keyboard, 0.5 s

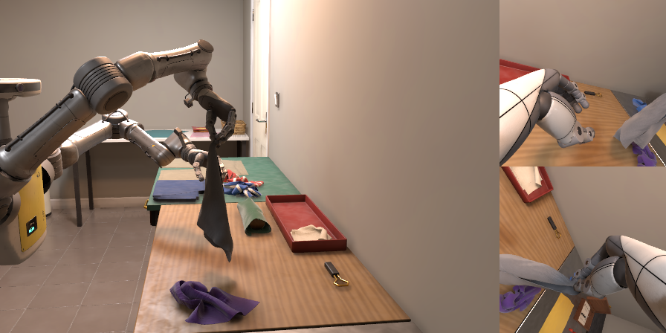R -89 193 1233, -9 74 -66, 99 16 4, 0, tips 18 47 135, 26 53 136, 9 53 136, -11 52 132. L -129 349 1458, 10 47 -88, -99 0 -12, 35, tips 14 -25 134, 25 -76 135, 7 -76 135, -11 -76 132. Base. Camera 571, 0 21 98, 100 -1 0

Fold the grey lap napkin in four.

R> a6 s3 k13 e4 j8
